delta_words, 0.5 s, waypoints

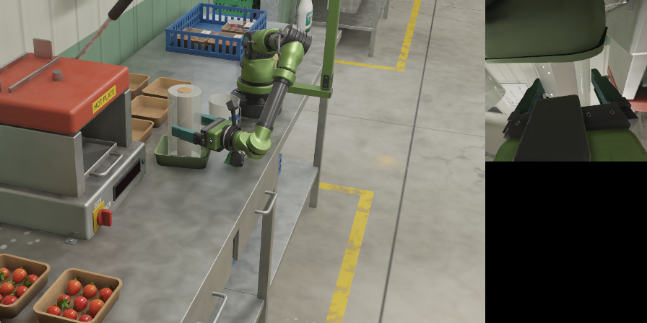R -114 830 1772, -86 0 51, -51 0 -86, 94. Camera 938, 2 47 88, 100 -4 0

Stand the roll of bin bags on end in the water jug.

R right 55 up 24 near 25 tipnear 8 cw 5 tipright 3
